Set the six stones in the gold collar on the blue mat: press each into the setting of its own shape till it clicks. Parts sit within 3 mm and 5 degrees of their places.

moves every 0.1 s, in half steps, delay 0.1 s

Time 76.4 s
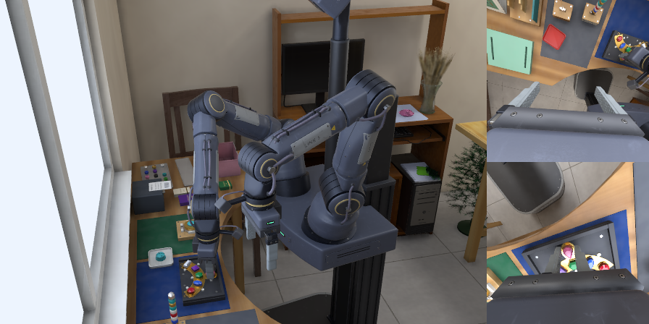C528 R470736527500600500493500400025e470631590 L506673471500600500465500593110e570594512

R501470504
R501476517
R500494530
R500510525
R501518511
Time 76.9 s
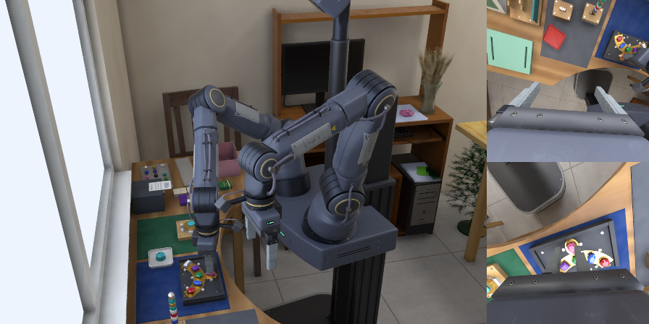C528 R470732531500600500493500400025e470627594 L506673471500600500465500593110e570594512

R501526503
R501534503
R501534504
hold
R501534504
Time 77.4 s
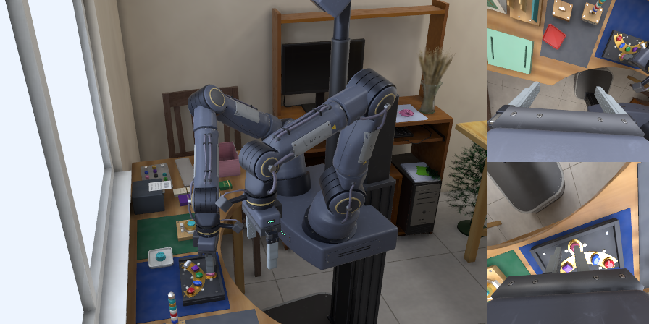C528 R470733531499600498493498400024e470628594 L506672472500600500465500594110e570594512

hold
R501530504
R501508504
R501480504506500500540
R501444509504500499540
R504410514502500501540
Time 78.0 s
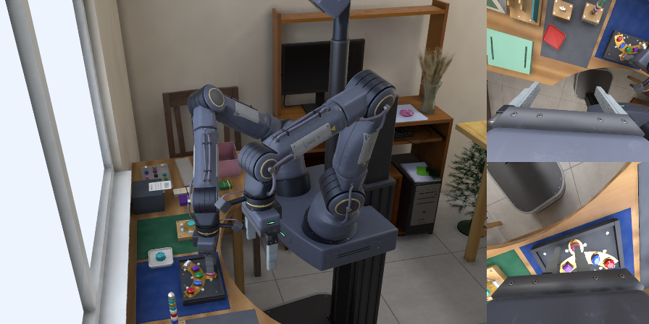C528 R470731531500600500493500400025e471625595 L506673471500600500464500593110e570595511

R509400529500500500540
R512400540500500500540
R512418546500500500540
R511432548500500500540
R509456537500500500540
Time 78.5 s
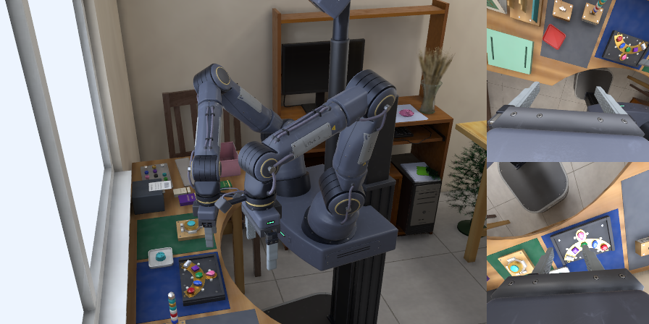C528 R472708539500600500493500400065e476612610 L506673471500600500465500594110e570594512

R506474525502500501540
R504488514502500501532
hold
hold
hold
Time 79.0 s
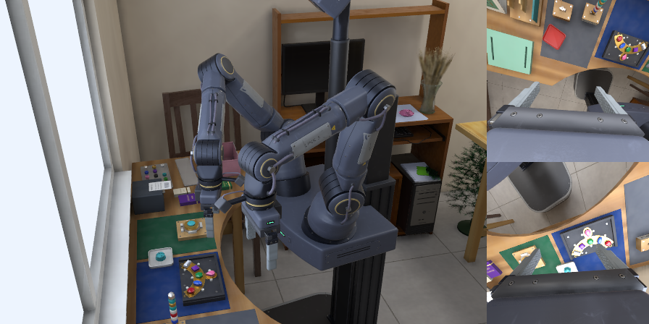C528 R473703544499600501493500400110e477610613 L506673471500600500465500593110e570594512

hold
hold
hold
hold
hold
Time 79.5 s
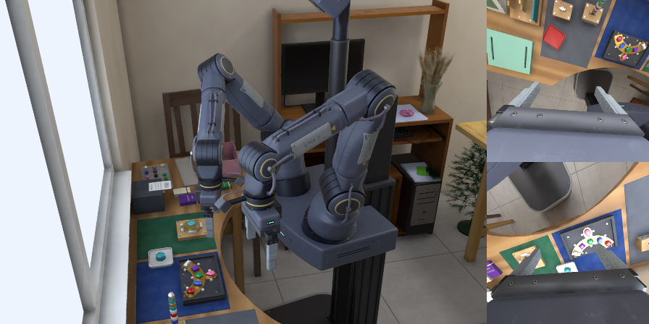C528 R473703544499600501493501400110e477610613 L506673471500600500465500593110e570594512

hold
hold
hold
hold
hold
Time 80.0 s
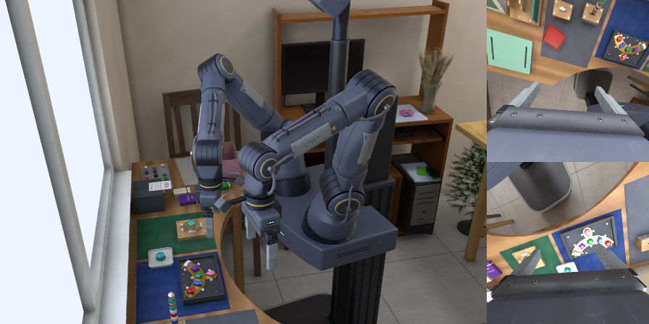C528 R473703544499600501493501400110e477610613 L506673471500600500465500593110e570594512

done
